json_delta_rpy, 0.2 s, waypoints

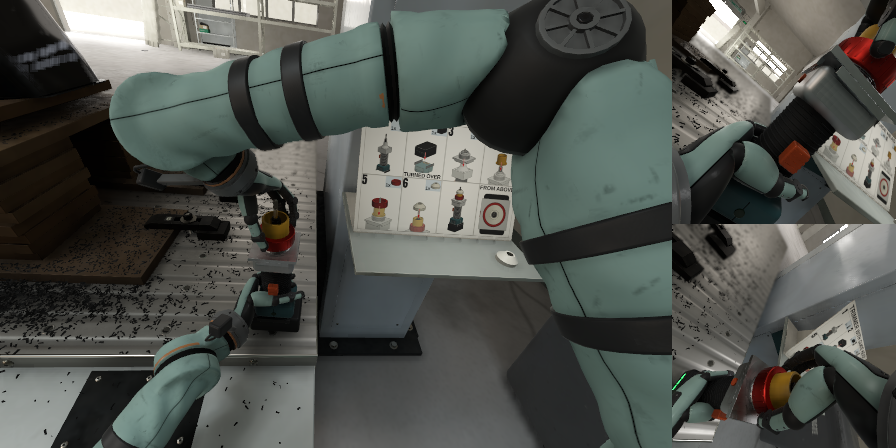R 560 -106 228, -22 -22 -95, 70 -71 0, 53, tips 12 6 105, 18 72 105, 3 71 105. L 561 -137 98, -1 -100 0, -100 1 1, 21, tips 10 -11 107, 21 -48 99, 4 -41 99. Base. Head -24 20. Camera 243 -38 485, 71 -38 -59, -39 -91 12

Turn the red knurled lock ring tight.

{"right": {"position": {"x": 0.6, "y": 0.4, "z": 0.9}, "rotation": {"roll": 0.0, "pitch": 0.1, "yaw": 32.3}, "grip": 0.81, "thumb": {"thumb_x": 0.3, "thumb_y": -6.5, "thumb_z": 0.0}, "index": {"index_x": 0.0, "index_y": 5.3, "index_z": 0.0}, "middle": {"middle_x": 0.0, "middle_y": 6.4, "middle_z": 0.0}}, "left": {"position": {"x": -0.4, "y": 0.4, "z": 0.6}, "rotation": {"roll": 0.4, "pitch": -1.3, "yaw": 0.2}, "grip": 0.07, "thumb": {"thumb_x": 0.6, "thumb_y": -18.3, "thumb_z": -0.8}, "index": {"index_x": -3.3, "index_y": 12.4, "index_z": -5.3}, "middle": {"middle_x": 0.0, "middle_y": 9.3, "middle_z": -6.3}}, "base": {"forward": 0.2, "left": -0.1, "turn_left": 0.0}}
